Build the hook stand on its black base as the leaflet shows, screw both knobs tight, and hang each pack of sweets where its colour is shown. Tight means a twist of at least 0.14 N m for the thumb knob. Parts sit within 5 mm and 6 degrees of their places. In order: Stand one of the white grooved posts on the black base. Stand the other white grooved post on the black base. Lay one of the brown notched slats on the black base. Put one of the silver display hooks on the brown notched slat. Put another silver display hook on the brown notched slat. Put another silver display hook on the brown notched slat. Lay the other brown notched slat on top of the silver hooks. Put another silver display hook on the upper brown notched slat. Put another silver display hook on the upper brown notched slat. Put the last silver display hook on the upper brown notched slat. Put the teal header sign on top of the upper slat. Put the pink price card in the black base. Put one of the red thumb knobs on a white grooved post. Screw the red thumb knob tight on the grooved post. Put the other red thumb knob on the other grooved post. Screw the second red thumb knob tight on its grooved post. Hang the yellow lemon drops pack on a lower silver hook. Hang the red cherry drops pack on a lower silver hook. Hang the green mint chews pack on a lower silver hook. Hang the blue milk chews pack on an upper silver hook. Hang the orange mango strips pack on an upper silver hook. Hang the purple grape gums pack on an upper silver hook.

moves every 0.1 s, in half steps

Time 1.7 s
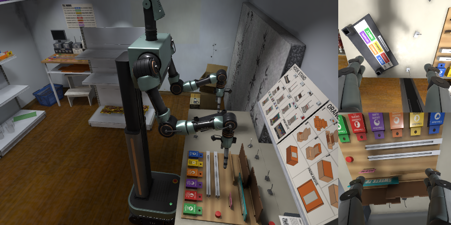C533 R571718473500600500517500598126t500425646i512574647m488574647e494675488 L585711595500600500483500402126t500575645i512426647m488426647e510677607

R498498501 L498498501t500499500i500501500m500501500
R488504502 L497504503500508500500t500491500i500509500m500509500
R476512502498500501500 L495514507500518500500t500488500i500512500m500512500
R454524505498500504500 L492528515500534500500t500489500i500511500m500511500
R434536509498498507500 L488542520500552500500t500492500i500511500m500511500
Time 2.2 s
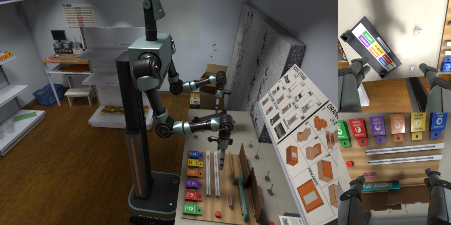C533 R565722474498600499517501598126t500425646i512574647m488574647e490676488 L584715597500600500465500406107t500563646i512439647m488439647e509677609

R412546511498498510500 L485554526500566500500t500493500i500511500m500511500
R398548513498498510500 L480562530500574500500t500494500i500511500m500511500
R393544512498498510500 L479564531499576498500t500494500i500511500m500511500
R388542513496498511500 L477566535499580498500t500494500i500511500m500511500
R385536513496498511500 L474566538500582500500t500493500i500511500m500511500
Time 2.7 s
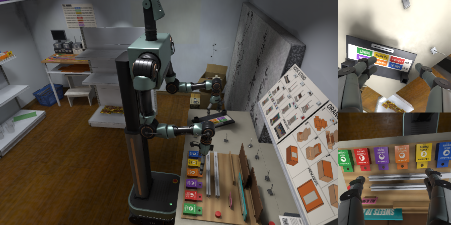C533 R537735477489599497515505599126t500425646i512574647m488574647e468680491 L580732605500600500413500451081t500553646i512455647m488455647e502679618

R384530517496498511500 L471564537500582500500t500492500i500511500m500511500
R385522516498496510500 L472556535499574498500t500491500i500512500m500512500
R381516517499496511500 L470552533499568498500t500491500i500512500m500512500
R381510517499496511500 L475540526500554500500t500491500i500512500m500512500
R382504518498496513500 L481526521500538500500t500491500i500506500m500506500
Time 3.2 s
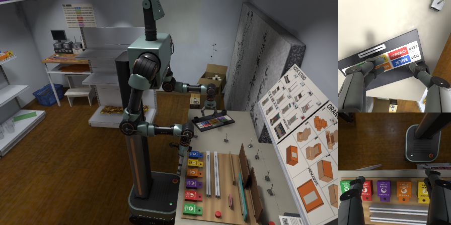C533 R506739482480598494511508599126t500425646i512574647m488574647e442676494 L573746613500600500400500508051t500540646i512472647m488472647e495680626

R385496519499496511500 L491512511500520500500t500489500i500505500m500505500
R382490518499496511500 L495506504500508500500t500488500
R386484517499496511500 Lt500496499i500505499m500505499
R383476520500496513500 Lt500487496i500511497m500511497
R391472519500496513500 Lt500495499i500502499m500502499
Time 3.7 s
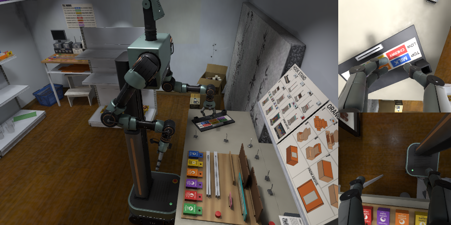C533 R475735487470595493506510599126t500425646i512574647m488574647e418663497 L572747614500600500401500514028t500525644i512481645m488481645e494680627

R406470516501496510500 Lt500498501i500497501m500497501
R429472513501496507500
R451478510500498506500 Li500496501m500496501
R473488505
R488496502500500503500
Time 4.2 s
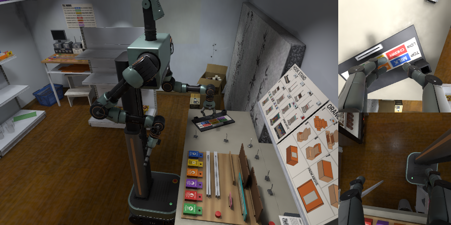C533 R461730489465593492504510599126t500425646i512574647m488574647e406651499 L572747614500600500401500514034t500526646i512475647m488475647e494680627

hold
hold
hold
B500498500
B500492500
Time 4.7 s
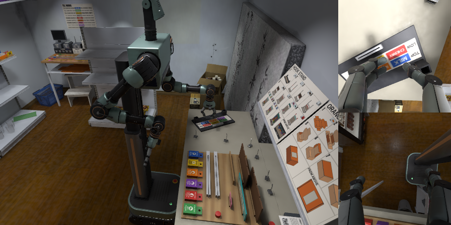C533 R461730489465593492504510599126t500425646i512574647m488574647e406651499 L572747614500600500401500514034t500526646i512475647m488475647e494680627

B501483500
B501474500
B501466500
B501458500
B502451500
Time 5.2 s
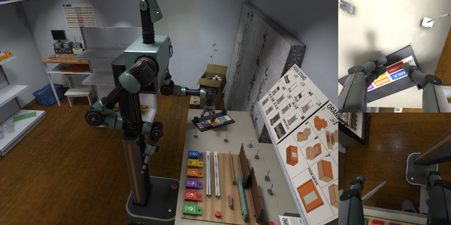C533 R459730472465593492503510599126t500425646i512574647m488574647e404651483 L569747597500600500401500514034t500526646i512475647m488475647e492680612

B502446500
B502440500
B502435500
B502431499
R498500494 B502430499
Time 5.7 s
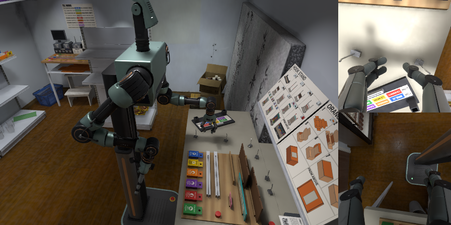C533 R454730439465593492504510599126t500425646i512574647m488574647e400651452 L565748564500600500401500514034t500526646i512475647m488475647e488680581

B502428500
B502429500
B502428500
B502431500
B502433500
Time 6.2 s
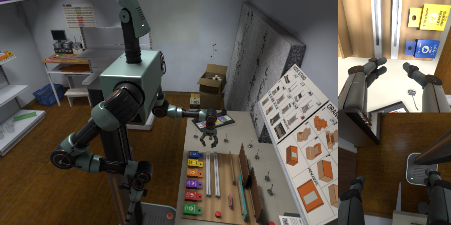C533 R448730401465593492504510599126t500425646i512574647m488574647e394651414 L559747526500600500401500514034t500526646i512475647m488475647e482680542

B502438500
B502442500
B501448500
B501454500
B501461500
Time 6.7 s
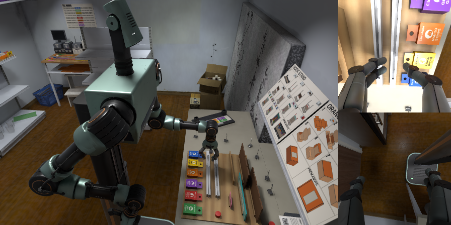C533 R444730373465593492504510599126t500425646i512574647m488574647e390651385 L555747497500600500401500514034t500526646i512475647m488475647e478680513

B501469499
B501477499
B501486500
hold
hold
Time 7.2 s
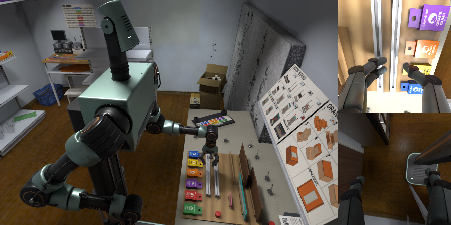C533 R443730364465593492504510599126t500425646i512574647m488574647e388651374 L554747489500600500401500514034t500526646i512475647m488475647e476680503

hold
hold
hold
hold
hold
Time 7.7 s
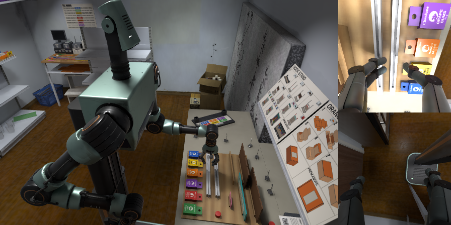C533 R443730365465593492504510599126t500425646i512574647m488574647e388651375 L554747489500600500401500514034t500526646i512475647m488475647e476680503

hold
hold
L498512501
L499526498
L500538497
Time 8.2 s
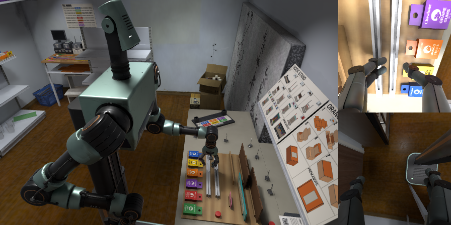C533 R443730365465593492504510599126t500425646i512574647m488574647e388651374 L554751489499600500401499514034t500526646i512475647m488475647e477680502

L500544497
L500544497
L499540498
L498532501
L498526501
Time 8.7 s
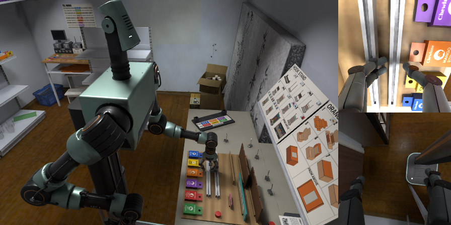C533 R443730365465593492504510599126t500425646i512574647m488574647e388651374 L554762489499600500401499514034t500526646i512475647m488475647e479680500

L500514500500500497500
hold
hold
Li500499500m500499500
Lt500495500i500504500m500504500
Lt500491499i500508500m500508500
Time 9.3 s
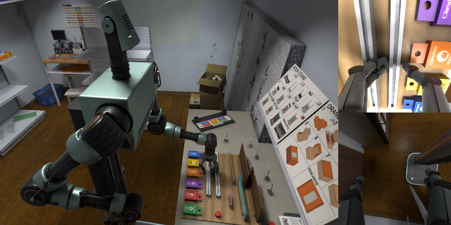C533 R443730365465593492504510599126t500425646i512574647m488574647e388651374 L554763489501600500401501514030t500524646i512477647m488477647e479680500

Lt500491497i500506498m500506498
Lt500481492i500515495m500514495
Lt500473486i500522491m500522491
Lt500472486i500522491m500523491
Lm500522491
Lt500474486
L500494500i500522491
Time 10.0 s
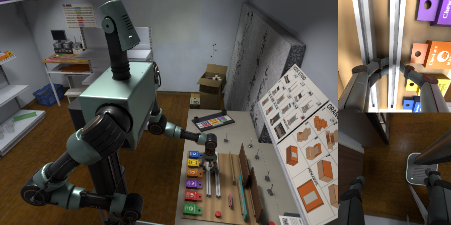C533 R443730365465593492504510599126t500425646i512574647m488574647e388651374 L554763489500600500401500514015t500516644i512483645m488483645e479680500

L500484500
L500470500
L498454501
L497446500
L497452500
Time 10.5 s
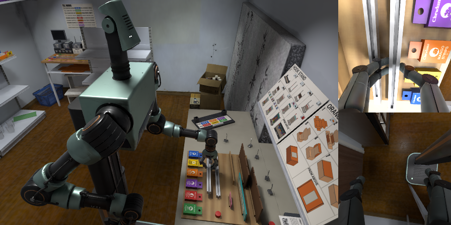C533 R443730365465593492504510599126t500425646i512574647m488574647e388651374 L554755489501600500401501514015t500516644i512483646m488483645e477680501

L500464500
L500480500
hold
hold
hold
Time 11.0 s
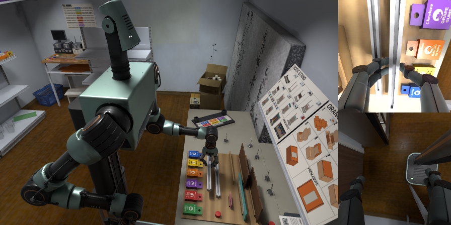C533 R443730365465593492504510599126t500425646i512574647m488574647e388651374 L554751489500600500401500514015t500516644i512483646m488483645e476680502

L509490511503502497500
L522482523508506494500
L536470540515512487500
L546462555521518485500
L554452567527522482500
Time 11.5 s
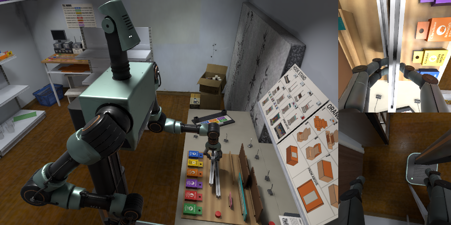C533 R443730365465593492504510599126t500425646i512574647m488574647e388651374 L563745499510599512403507525015t500516644i512483646m488483645e478680504

L559444573533526480500
L559440573537532482500
L559436576542536485500
L553440575548542488500
L548442572554546493500
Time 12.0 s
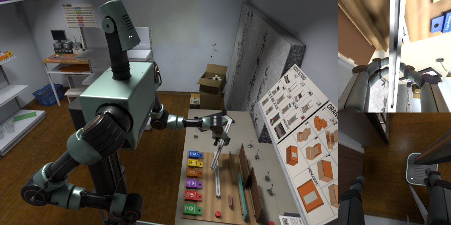C533 R443730365465593492504510599126t500425646i512574647m488574647e388651374 L579729519532586540418504558015t500516644i512483646m488483645e482678509

L540450566558550501500
L531462558556550508500
L521474550557548515500
L519482544558548519500
L515488537556546523500
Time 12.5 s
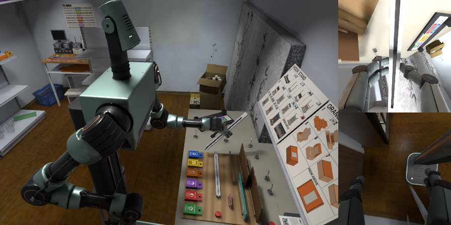C533 R443730365465593492504510599126t500425646i512574647m488574647e388651374 L588721534547564561453460579015t500516644i512483646m488483645e482678511

L514492535557544528500
L514494532559542529500
L515494530556540529500
L516494528557538530500t500475488i500523490
L520492530560536531500
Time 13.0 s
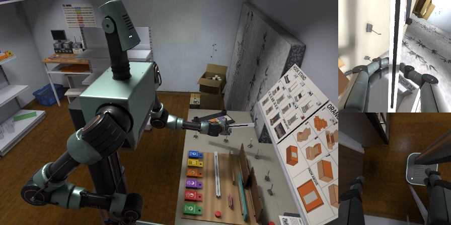C533 R443730365465593492504510599126t500425646i512574647m488574647e388651374 L592720543558543570497416554015t500516644i512483646m488483645e481678512

L526486531560534531500
L527482532560532531500
L527478529556528529500
L526478525548524522500
L522478520537518516500
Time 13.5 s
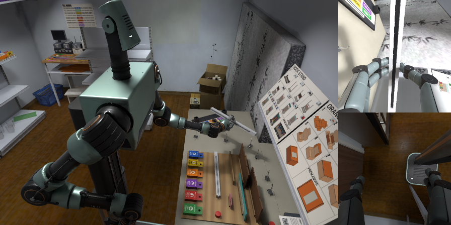C533 R443730365465593492504510599126t500425646i512574647m488574647e388651374 L601715551568523570528404504015t500516644i512483646m488483646e485677515

L512484514525510511500
L504490505512504505500
hold
hold
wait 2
L497496500
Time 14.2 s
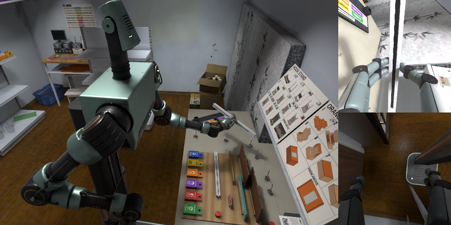C533 R443730365465593492504510599126t500425646i512574647m488574647e388651374 L602714552569520569531405496015t500516644i512483646m488483646e486676516

L496494498
hold
hold
L497496500
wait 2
B500505500
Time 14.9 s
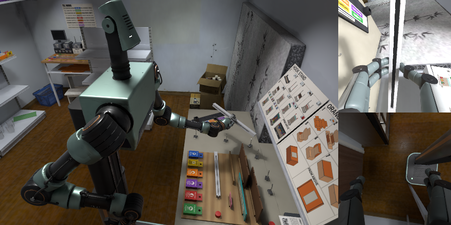C533 R443730365465593492504510599126t500425646i512574647m488574647e388651374 L602713552569520569531405496015t500516644i512483646m488483646e486676516

B499515500
B499527500
B499537500
B499547501
B498555501
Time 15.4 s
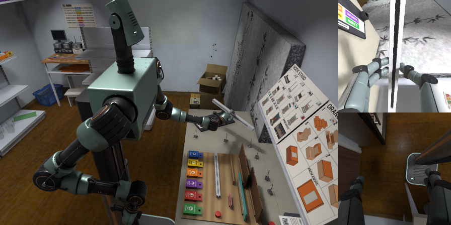C533 R446730382465593492504510599126t500425646i512574647m488574647e390651390 L604713570569520570531405496015t500516644i512483646m488483646e488676531

B497560500
B497565500
B498568501
B498569501
B498567500
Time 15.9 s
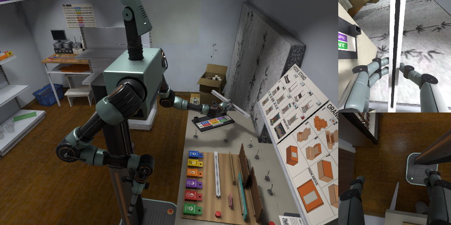C533 R451730418465593492503510599126t500425646i512574647m488574647e395651424 L609713605569520570531405496015t500516644i512483646m488483646e493676565

B497564500
B498560501
B498555501
B499547500
B498537500
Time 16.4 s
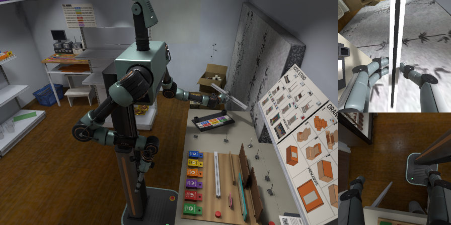C533 R455730447465593491503510599126t500425646i512574647m488574647e400651453 L613714635569520570531405496015t500516644i512483646m488483646e497676595

B499527500
B499516500
hold
hold
hold
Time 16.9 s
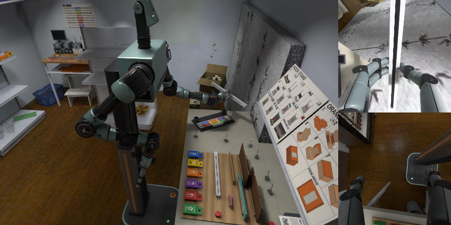C533 R455730452465593492503510599126t500425646i512574647m488574647e400651461 L613713640569520570531405496015t500516644i512483646m488483646e497676603

hold
hold
hold
hold
hold
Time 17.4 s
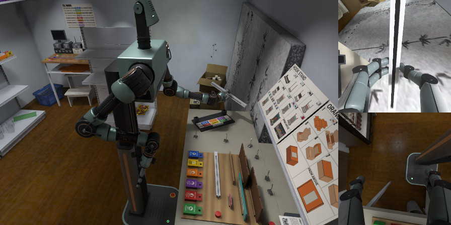C533 R456730453465593492503510599126t500425646i512574647m488574647e400651462 L613714640569520570531405496015t500516644i512483646m488483646e498676603

hold
L496492501508504504500
L496490508519508507500
L496486517532512513500
L496484519541516518500
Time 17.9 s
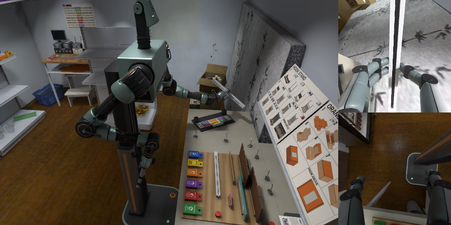C533 R456730452465593492503510599126t500425646i512574647m488574647e400651461 L613712642572513568537410478015t500516644i512483646m488483646e497676605

L494484521551520523500
L494484521559524526500
L494488518561524529500
L493490514563524531500
L492496509561522529500
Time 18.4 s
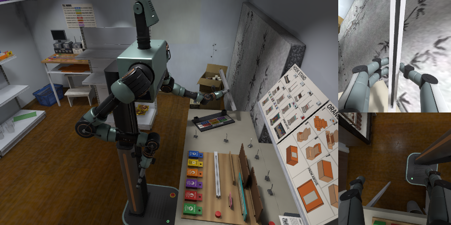C533 R455730452465593492503510599126t500425646i512574647m488574647e400651461 L612709647584500554546446429015t500516644i512483646m488483646e492674613

L492498509559522529500
L491504508557522530500t500476488i500524489
L491504505550518526500
L491506502540514519500
L493502501530510514500
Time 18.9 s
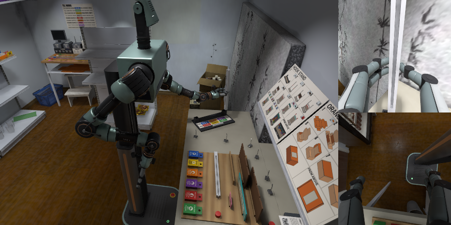C533 R455730452465593492503510599126t500425646i512574647m488574647e400651461 L611711648592499539539494408015t500516644i512483646m488483646e489671619

L496500501516506507500
hold
L499498498501502502500
L499496498
L497496500500500500500
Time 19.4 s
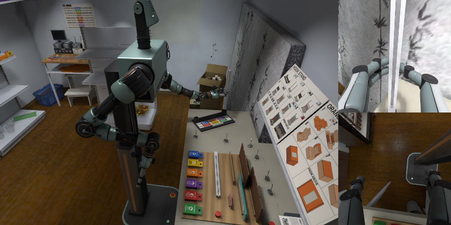C533 R455730452465593492503510599126t500425646i512574647m488574647e400651461 L610711649593500537537500407015t500516644i512483646m488483646e488671621

hold
L497498497
L499502496
L500508497500498497500
L499510498
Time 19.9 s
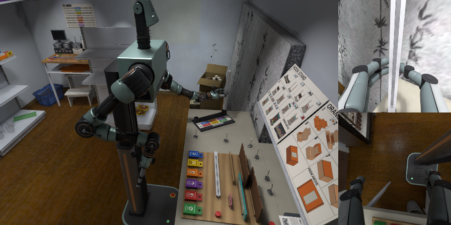C533 R455730452465593492503510599126t500425646i512574647m488574647e400651461 L610713648593499538538500407015t500516644i512483646m488483646e489671619

L499510498
L499504498
hold
hold
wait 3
L499496498502498499500
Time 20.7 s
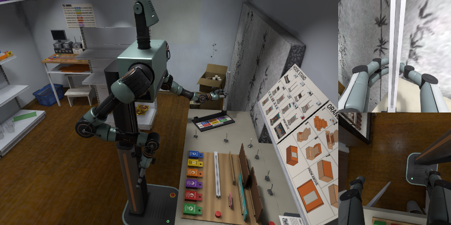C533 R455730452465593492503510599126t500425646i512574647m488574647e400651461 L610714648593499538538500407015t500516644i512483646m488483646e490672618

hold
L499500498
L497504500
L497506497
L497506497
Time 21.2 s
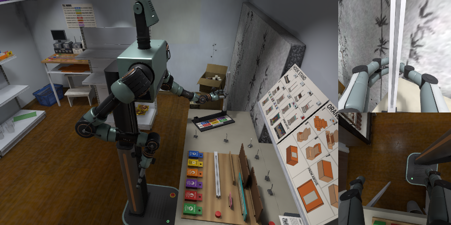C533 R455730452465593492503510599126t500425646i512574647m488574647e400651461 L610715648592498539539500408015t500516644i512483646m488483646e491672617

L499506498
L500506500
L499508498
L499508498
L497508500
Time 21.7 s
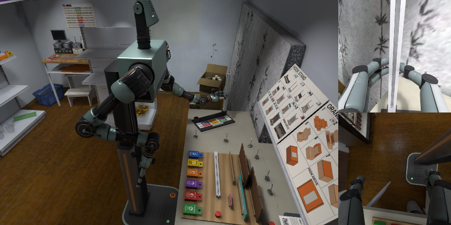C533 R455730452465593492503510599126t500425646i512574647m488574647e400651461 L610718648592498539539500408015t500516644i512483646m488483645e493673615

L499506498
L499508498
L499508498
L499508498
L499506498
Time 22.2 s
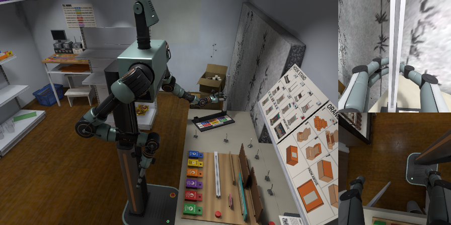C533 R455730452465593492503510599126t500425646i512574647m488574647e400651461 L610721648592498539539500408015t500516644i512483646m488483645e495673614

L499506498
L499506498
L497508500
L497508500
L499508498
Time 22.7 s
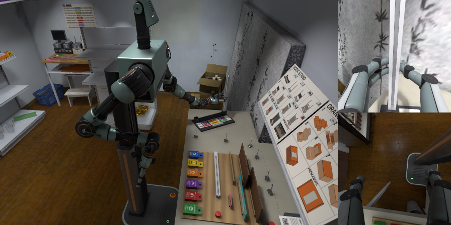C533 R455730452465593492503510599126t500425646i512574647m488574647e400651461 L610724649592498539539500408015t500516644i512483646m488483645e497673612

L500506497
L499508498
L497508500
L496510498
L499496498
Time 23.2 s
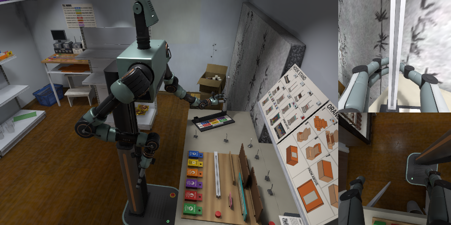C533 R455730452465593492503510599126t500425646i512574647m488574647e400651461 L610725648592497539539500408015t500516644i512483646m488483645e500673611

hold
L498498501
hold
hold
hold
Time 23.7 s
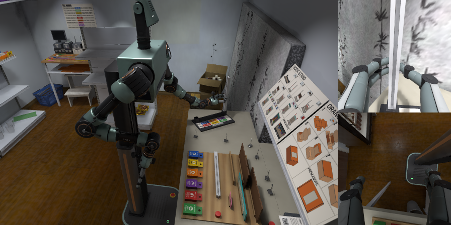C533 R455730452465593492503510599126t500425646i512574647m488574647e400651461 L610725648592498539539500408015t500516644i512483646m488483645e499673611

Lt500484493i500516493m500515494
Lt500496499i500504499m500504499
Lt500501500i500499500m500499500
L497498500t500502500i500497500m500497500
Lt500503500i500497500m500497500
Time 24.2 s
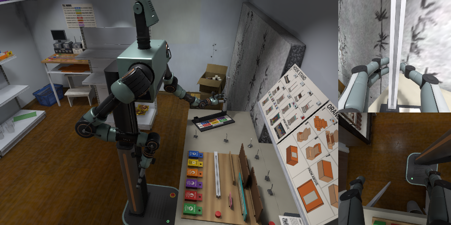C533 R455730452465593492503510599126t500425646i512574647m488574647e400651461 L610725648592498539539500408020t500519645i512481646m488481646e499673611

Lt500505500i500495500m500495500
Lt500508500i500492500m500492500
Lt500507500
Lt500505501m500495501
Lt500503501
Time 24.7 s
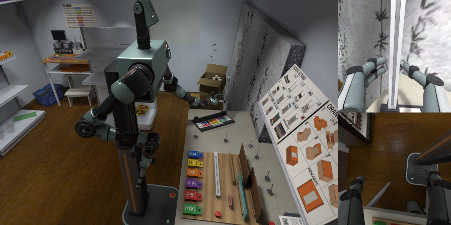C533 R455730452465593492503510599126t500425646i512574647m488574647e400651461 L610725648592498539539500408037t500527645i512473646m488473646e499673611

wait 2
Li500499501
hold
L496498498
L485498492
L471498488
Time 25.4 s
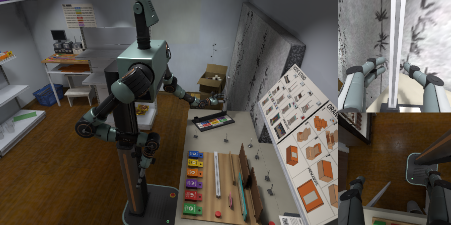C533 R455730452465593492503510599126t500425646i512574647m488574647e400651461 L609725648592498539539500408040t500529646i512472647m488472647e497673612

L458498481
L452498480
L459498482
L473498489500500500500
L486498493
